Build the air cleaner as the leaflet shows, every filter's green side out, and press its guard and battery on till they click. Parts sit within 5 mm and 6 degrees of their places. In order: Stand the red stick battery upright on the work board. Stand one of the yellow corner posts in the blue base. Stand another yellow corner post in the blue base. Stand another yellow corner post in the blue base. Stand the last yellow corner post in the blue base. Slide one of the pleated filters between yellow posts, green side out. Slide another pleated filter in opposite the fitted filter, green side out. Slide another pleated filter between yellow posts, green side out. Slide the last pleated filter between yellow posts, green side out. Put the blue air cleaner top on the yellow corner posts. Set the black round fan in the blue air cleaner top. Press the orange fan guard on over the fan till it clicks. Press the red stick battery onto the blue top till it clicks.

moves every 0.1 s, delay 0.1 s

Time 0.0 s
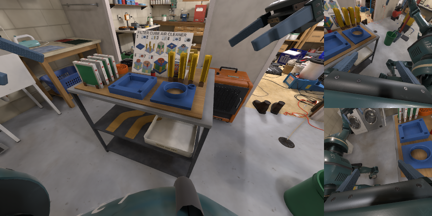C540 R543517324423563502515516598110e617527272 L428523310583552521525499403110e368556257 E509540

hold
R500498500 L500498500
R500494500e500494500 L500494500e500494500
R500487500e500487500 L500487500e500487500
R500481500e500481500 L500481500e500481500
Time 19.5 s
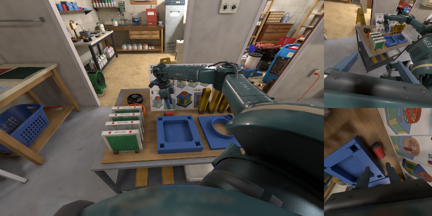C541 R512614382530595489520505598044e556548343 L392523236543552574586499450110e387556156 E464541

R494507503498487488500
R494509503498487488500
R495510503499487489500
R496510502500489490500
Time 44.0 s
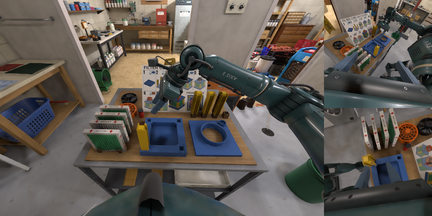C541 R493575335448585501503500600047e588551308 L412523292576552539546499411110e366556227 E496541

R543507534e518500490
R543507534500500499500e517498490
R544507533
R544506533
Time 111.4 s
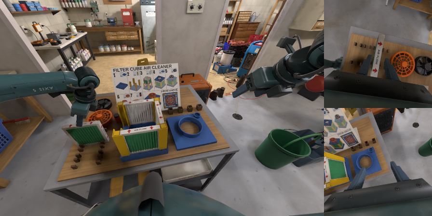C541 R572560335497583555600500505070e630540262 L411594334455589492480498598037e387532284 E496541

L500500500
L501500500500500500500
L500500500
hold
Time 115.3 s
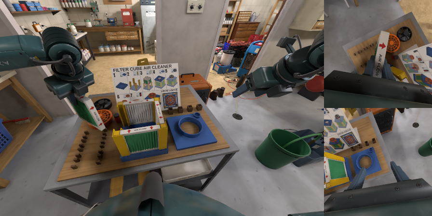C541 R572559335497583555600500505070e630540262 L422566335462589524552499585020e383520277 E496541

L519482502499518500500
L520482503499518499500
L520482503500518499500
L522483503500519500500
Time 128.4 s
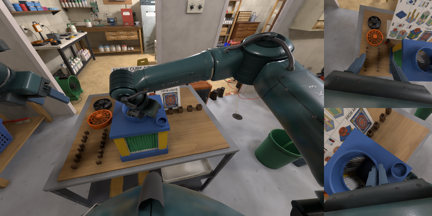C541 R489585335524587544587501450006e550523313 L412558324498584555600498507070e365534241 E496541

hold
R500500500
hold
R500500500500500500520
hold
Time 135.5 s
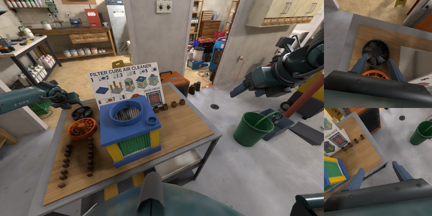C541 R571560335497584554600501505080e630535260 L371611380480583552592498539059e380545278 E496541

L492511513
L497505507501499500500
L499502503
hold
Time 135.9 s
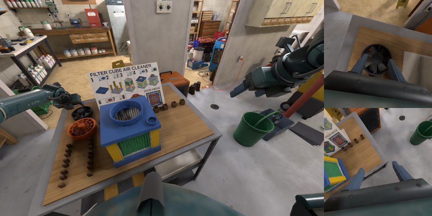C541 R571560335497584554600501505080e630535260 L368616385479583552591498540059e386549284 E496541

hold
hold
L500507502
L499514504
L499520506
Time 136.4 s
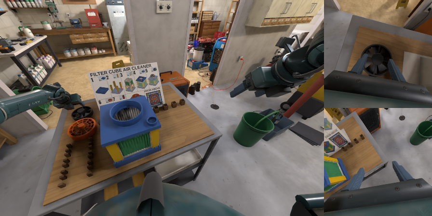C541 R571560335497584554600501505080e630535260 L368617385478582552591498541059e387550285 E496541

L498521507
L499518506499500500500
L499512504
L499506502
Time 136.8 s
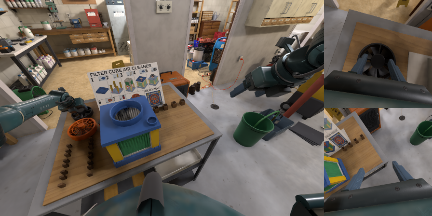C541 R571560335497584554600501505080e630535260 L367626387479583552591498541059e393556289 E496541

L499502501
hold
hold
L500500500500500500478
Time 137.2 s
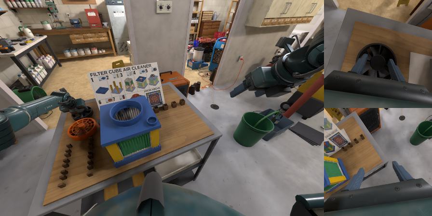C541 R571560335497584554600501505080e630535260 L367627388479583551591498541059e395558290 E496541

hold
hold
hold
hold
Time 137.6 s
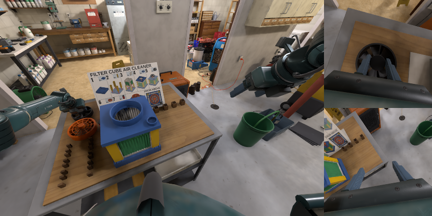C541 R571560335497584554600501505080e630535260 L367627388479583551591498541041e395558290 E496541

hold
L500500500500500500495
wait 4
L500490499500500500504
L501478498
L506463496500501500500
L512455492500502500500e478467485
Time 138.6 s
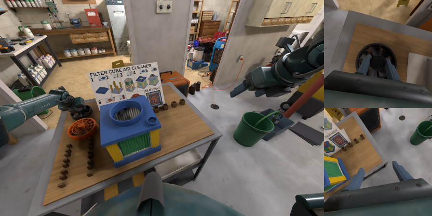C541 R571560335497584554600501505080e630534260 L367623387479583552591498541041e392555289 E496541

L519454487500504500500
L526458482500505499500
L532463479500505499500
L536467478500506500500
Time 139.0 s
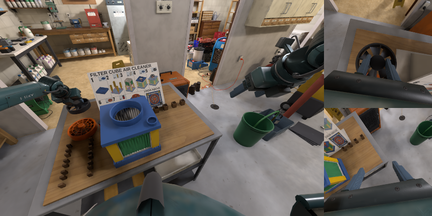C541 R571560335497584554600501505080e630535260 L375605383481583553593498536041e382542281 E496541

L539471476499507500500
L540472476499508500500
L541471477500508499500
L540469479500507499500
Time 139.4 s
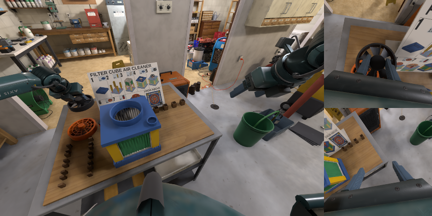C541 R571560335497584554600501505080e630535260 L391591373486583554596499527041e376536272 E496541

L540468481500508500500
L541468482500508500500
L543471482499508500500e503486501
L546476482499508500500e505486504
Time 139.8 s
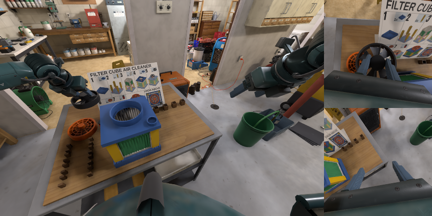C541 R571560335497584554600501505080e630535260 L408578364493583556599498516041e375532269 E496541

L548482481500508500500e506489506
L548487479500508500500e507489507
L548489479500507499500
L549492478500507499500
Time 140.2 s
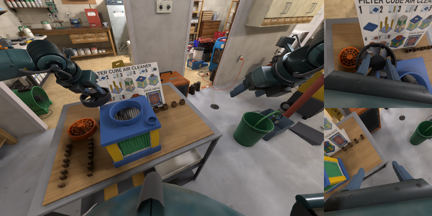C541 R571559335497584554600501505080e630534260 L428569356499583556600499504041e377526271 E496541

L549494478500507500500
L548495478500506500500
L545497479500505500500
L539499482499504500500e517489516
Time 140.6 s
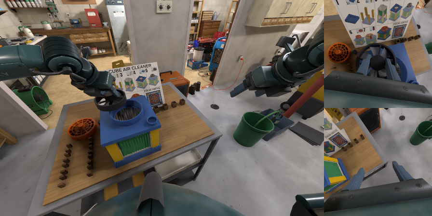C541 R571559335497584554600501505080e630534260 L449566347505583556600498494041e383522277 E496541

L528501487500503500500
L516502492
L507502496
L503501499
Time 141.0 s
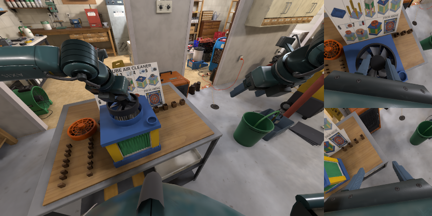C541 R571559335497584554600501505080e630534260 L462567341507583556599499490041e388519282 E496541

hold
hold
hold
L500504499499501500500
L500509499
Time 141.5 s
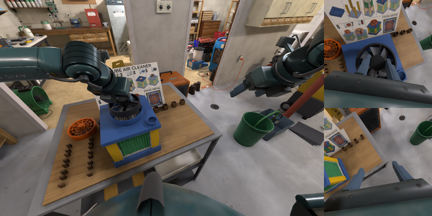C541 R571559335497584554600501505080e630534260 L463567340507583556599498490041e389519283 E496541

L500512499
L500512499500500499500
L500512499
L500513500
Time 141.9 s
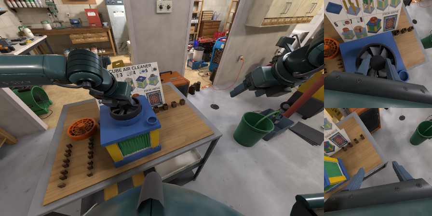C541 R571559335497584554600501505080e630534260 L463572340508583555599498489041e388522284 E496541

L500513500
L501511500
L501506499
hold
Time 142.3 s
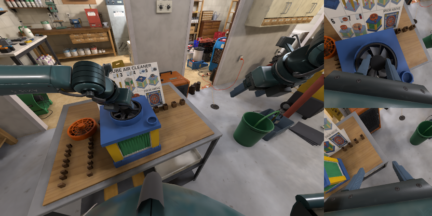C541 R571559335497584554600501505080e630534260 L463577340508583555599497489041e388524284 E496541

hold
hold
L500501500499500500515
hold
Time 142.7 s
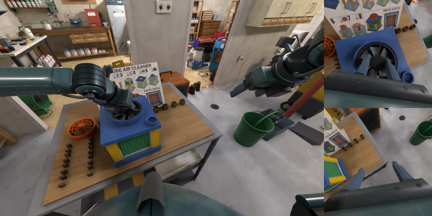C541 R571559335497584554600501505080e630534260 L463577340508583555599498489042e389524285 E496541

hold
hold
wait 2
L499490500
L498480500e499488495
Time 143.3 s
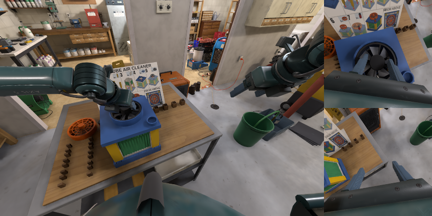C541 R571559335497584554600501505080e630534260 L463578340508583555599498489056e389524285 E496541

L494470501500499500500
L487468502500497500500
L471477504500495500500
L456491506499494500496
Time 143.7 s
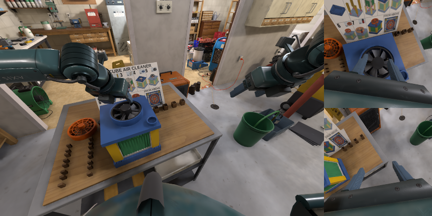C541 R571560335497584554600501505080e630535260 L459565341506583555600498492056e385520279 E496541

L448505505499493500500
L447514505499492500500e477514472
L449521505499492500500e480514473
L451524505499491500500
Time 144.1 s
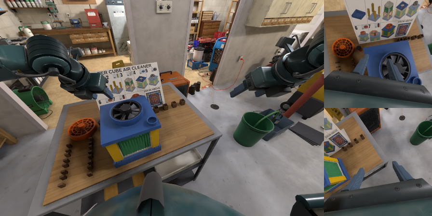C541 R571559335497584554600501505080e630535260 L439567342501584554600498501052e377524270 E496541

L453530505499490500500
L456533506499490500500
L459537507499490500500
L461538508499491500500
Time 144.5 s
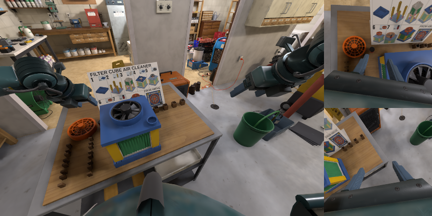C541 R571559335497584554600501505080e630534260 L419579345494585552599497515052e371531261 E496541

L462539509499491500500
L463539510500491500500e499509499
L464541510500491500500
L466540510499492500500
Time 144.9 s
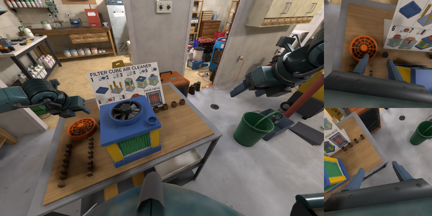C541 R571559335497584554600501505080e630534260 L402596349487586550596497529052e370537259 E496541

L469538509499493500500
L473533509500495500500
L482525507500497500500
L489516505500498500500
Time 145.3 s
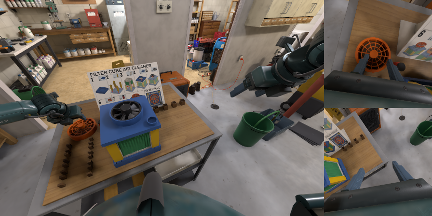C541 R571559335497584554600501505080e630534260 L388613353483586547592498538052e370541261 E496541

L495508502
hold
L500500500
hold
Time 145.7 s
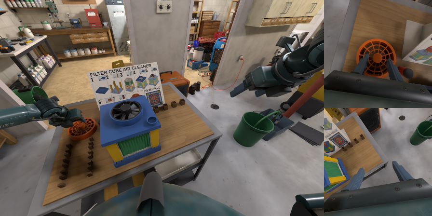C541 R571559335497584554600501505080e630534260 L385617354482586547592498540052e371543263 E496541

hold
L499509504500499501500
L498519507
L498521507499499501500e507504514
L498517506
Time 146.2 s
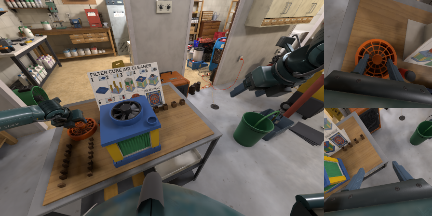C541 R571559335497584554600501505080e630534260 L385621356481586547591498541052e372544265 E496541

L499509503
hold
L499500500
hold
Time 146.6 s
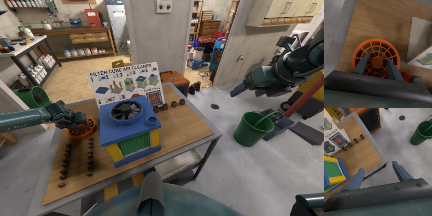C541 R571559335497584554600501505080e630534260 L385626357480587546591499542052e374545268 E496541

L500500500500500500460
L500500500500500500460
L500500500500500500460
L500500500500500500460
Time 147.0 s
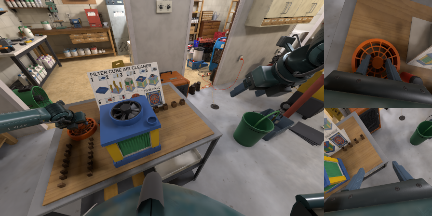C541 R571559335497584554600501505080e630534260 L384626357480587546591499542039e374545268 E496541

L500500500500500500466
hold
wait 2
L500489500
L501477500
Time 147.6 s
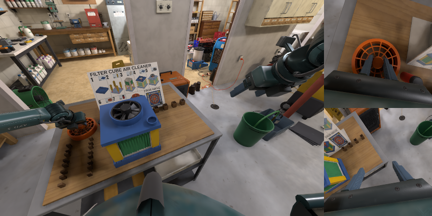C541 R571559335497584554600501505080e630534260 L384626357480587546591499542030e374545268 E496541

L502462500
L504453500
L508448501500502500500
L512448501500504500500e498482494
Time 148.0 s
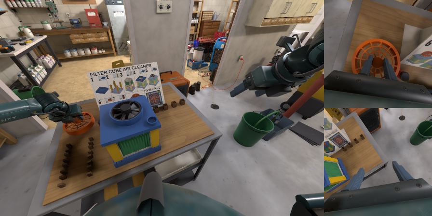C541 R571559335497584554600501505080e630534260 L385611357480587546591499542030e372541265 E496541

L516449500500505500500
L521450500500506500500
L528454499500507500500
L533457499500508500500
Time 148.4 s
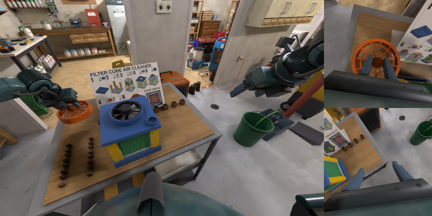C541 R571559335497584554600501505080e630535260 L392589357483586548594499535030e371534263 E496541

L536460497500508500500
L538462496500509500500e507483508
L540465493500510500500
L542468490500509500500
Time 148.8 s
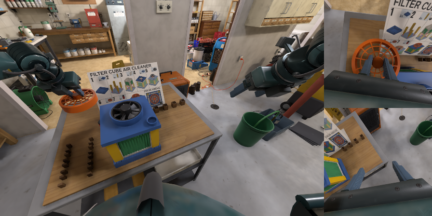C541 R571559335497584554600501505080e630534260 L407572356490586550597499523030e374528265 E496541

L545474487500509500500
L548481486500509500500
L550490485499509500500e512487513
L551497484499509500500e514487515
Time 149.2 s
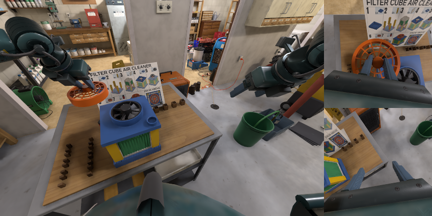C541 R571559335497584554600501505080e630534260 L427560350496586551600499509030e377522269 E496541

L552503484500509500500e516490518
L551506485500508500500e518492520
L547509487500506499500e519494520
L540510489500505499500e518496518
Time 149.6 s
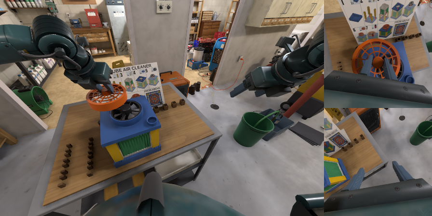C541 R571559335497584554600501505080e630534260 L449560344502586550600500496030e384518277 E496541

L528510492500504500500
L517509495
L508506498
hold
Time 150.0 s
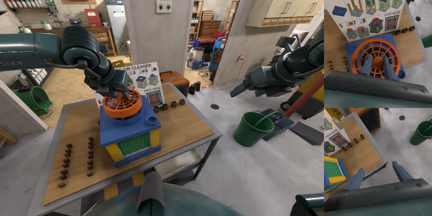C541 R571559335497584554600501505080e630534260 L462564340505586550600499491030e390516283 E496541

L500500500
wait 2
L499505500500501499500
L499511500500502499500
L500513500
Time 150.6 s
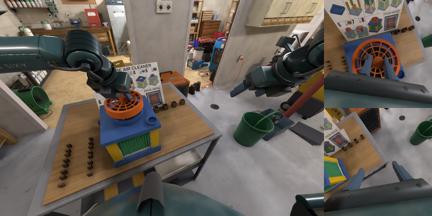C541 R571559335497584554600501505080e630534260 L463566340506586550599499490030e390518284 E496541

L500512500
L500512499
L500512499499500500500
L500513500498500500500
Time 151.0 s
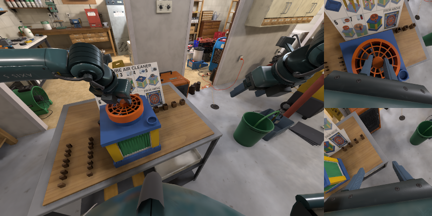C541 R571559335497584554600501505080e630534260 L463571340507586550599498489030e390520284 E496541

L500517499496500500500
L499521499
L499525499495500500500
L499525499
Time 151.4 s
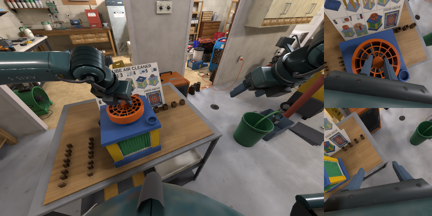C541 R571559335497584555600501505080e630535261 L463572341507586550599498489030e390521285 E496541

L499526499
L499526499494500501500
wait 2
L499520499495500501500
L499515499496500500500e502501502
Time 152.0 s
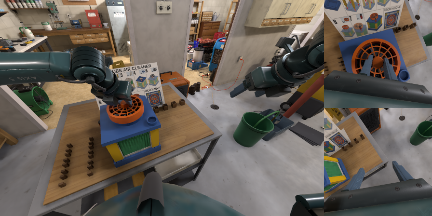C541 R571559335497584555600501505080e630535261 L463572341507586550599499489030e390521286 E496541

L499509499497500500500
L499504500498500500500
L499500500499500500500
L500497500500500500500
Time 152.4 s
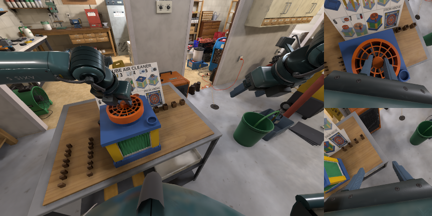C541 R571559335497584554600501505080e630535260 L463572340507586550599499489030e390520284 E496541

L500496500
L500495500
hold
hold
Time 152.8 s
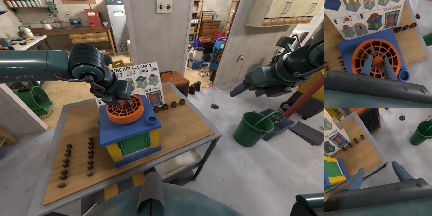C541 R571559335497584554600501505080e630534260 L463571340507587549599499489030e390520284 E496541

hold
L500501500
L500503501500500500516
hold
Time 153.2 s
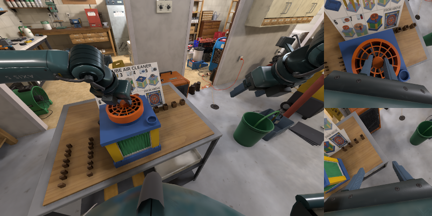C541 R571559335497584554600501505080e630534260 L463572340507586550599499489031e390520284 E496541

hold
hold
hold
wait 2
L499491500
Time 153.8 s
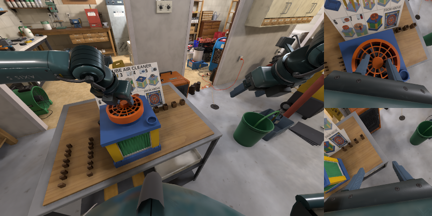C541 R571559335497584554600501505080e630535260 L463572341507587550599499489046e390520284 E496541

L499481500
L495472501500501500500
L488470502500503500506
L475478503500505500500
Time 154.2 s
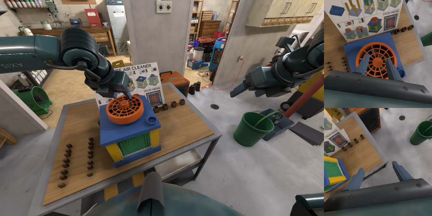C541 R571560335497584554600501505080e630535260 L461563341507586550599498488046e389518283 E496541

L463490504500506500500e475507474
L456504504500507499500e473514470
L454515503500508499500
L456523504500509500500
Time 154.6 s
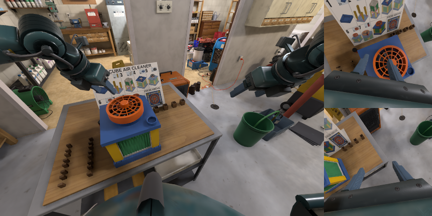C541 R571559335497584554600501505080e630534260 L445560342513586549598498478052e380520273 E496541

L458528505500509500500
L461531506500509500500
L463533507500510500500
L465535509500510500500
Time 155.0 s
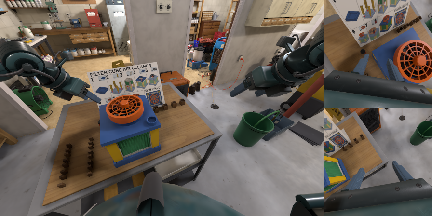C541 R571559335497584554600501505080e630534260 L427572344519586547594498465052e371530261 E496541

L467538512500510500500
L473541513499509500500
L478543514500509500500e502510507
L486546515500509500500e504508511
